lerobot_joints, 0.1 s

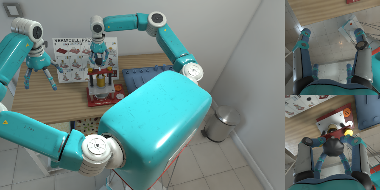R joints 106 41 -90 77 -67 85 65, 516 -122 300, -1 0 -100, -99 17 1, 51, tips 0 -31 122, 33 0 123, 0 34 123, -31 0 122. L joints 98 57 -60 93 -72 109 -28, 448 207 410, 0 0 -100, 0 -100 0, 126, tips 0 73 123, 73 0 123, 0 -73 123, -73 0 123. Torso joints 483. Base. Camera -186 401 973, 39 -56 -73, -73 -67 12
{"right_j1.pos": 106.4, "right_j2.pos": 40.6, "right_j3.pos": -90.5, "right_j4.pos": 77.2, "right_j5.pos": -67.1, "right_j6.pos": 84.7, "right_j7.pos": 64.8, "right_grip.pos": 41, "right_thumb_x.pos": 0.0, "right_thumb_y.pos": -30.8, "right_thumb_z.pos": 122.2, "right_index_x.pos": 33.2, "right_index_y.pos": 0.0, "right_index_z.pos": 122.5, "right_middle_x.pos": 0.0, "right_middle_y.pos": 34.0, "right_middle_z.pos": 122.8, "right_ring_x.pos": -31.5, "right_ring_y.pos": 0.0, "right_ring_z.pos": 122.5, "left_j1.pos": 98.1, "left_j2.pos": 56.5, "left_j3.pos": -59.9, "left_j4.pos": 92.6, "left_j5.pos": -71.7, "left_j6.pos": 109.3, "left_j7.pos": -27.9, "left_grip.pos": 100, "left_thumb_x.pos": 0.0, "left_thumb_y.pos": 72.7, "left_thumb_z.pos": 123.1, "left_index_x.pos": 72.8, "left_index_y.pos": 0.0, "left_index_z.pos": 123.1, "left_middle_x.pos": 0.0, "left_middle_y.pos": -72.8, "left_middle_z.pos": 123.1, "left_ring_x.pos": -72.8, "left_ring_y.pos": 0.0, "left_ring_z.pos": 123.1, "t1.pos": 483.0, "forward.pos": 0.0, "left.pos": 0.0, "turn_left.pos": 0.0}

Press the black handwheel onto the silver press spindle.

{"right_j1.pos": 106.4, "right_j2.pos": 40.6, "right_j3.pos": -90.5, "right_j4.pos": 77.2, "right_j5.pos": -67.1, "right_j6.pos": 84.7, "right_j7.pos": 64.8, "right_grip.pos": 46, "right_thumb_x.pos": 0.0, "right_thumb_y.pos": -35.8, "right_thumb_z.pos": 122.2, "right_index_x.pos": 37.7, "right_index_y.pos": 0.0, "right_index_z.pos": 122.5, "right_middle_x.pos": 0.0, "right_middle_y.pos": 38.5, "right_middle_z.pos": 122.8, "right_ring_x.pos": -35.9, "right_ring_y.pos": 0.0, "right_ring_z.pos": 122.5, "left_j1.pos": 98.1, "left_j2.pos": 56.5, "left_j3.pos": -59.9, "left_j4.pos": 92.6, "left_j5.pos": -71.7, "left_j6.pos": 109.3, "left_j7.pos": -27.9, "left_grip.pos": 100, "left_thumb_x.pos": 0.0, "left_thumb_y.pos": 72.7, "left_thumb_z.pos": 123.1, "left_index_x.pos": 72.8, "left_index_y.pos": 0.0, "left_index_z.pos": 123.1, "left_middle_x.pos": 0.0, "left_middle_y.pos": -72.8, "left_middle_z.pos": 123.1, "left_ring_x.pos": -72.8, "left_ring_y.pos": 0.0, "left_ring_z.pos": 123.1, "t1.pos": 483.0, "forward.pos": 0.2, "left.pos": 0.0, "turn_left.pos": 0.0}
